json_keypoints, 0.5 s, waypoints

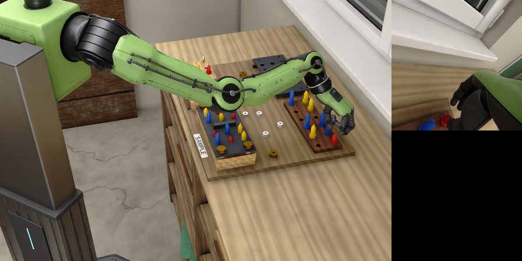R 496 -653 87, 0 1 -100, -5 -100 -1, 23, tips 15 28 124, 24 65 126, 6 65 126, -10 40 66. Base. Camera -805 -963 1060, 68 42 -60, 50 -86 -4
{"arm": {"points": [496.8, -653.8, 207.1, 497.4, -631.8, 87.2, 495.1, -674.3, 87.0], "thumb": [15.3, 27.8, 124.1], "index": [24.1, 65.4, 125.9], "middle": [6.3, 65.4, 125.7], "ring": [-10.1, 40.5, 65.7]}, "base": [0.0, 0.0, 0.000]}

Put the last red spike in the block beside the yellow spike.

{"arm": {"points": [494.0, -652.4, 172.5, 493.7, -631.1, 52.5, 493.1, -673.4, 52.5], "thumb": [15.4, 27.7, 124.1], "middle": [6.3, 65.8, 125.7], "ring": [-10.0, 40.5, 65.8]}}
